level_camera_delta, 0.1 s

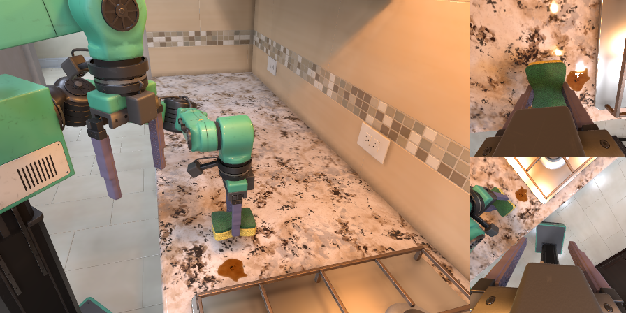R -141 266 375, 0 100 0, -51 0 -86, 80. L 6 492 513, 0 100 1, 21 1 -98, 50. Camera 562, 1 52 85, 100 -2 0

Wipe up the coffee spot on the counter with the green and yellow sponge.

R500500500500500500500 L497505452499501500498
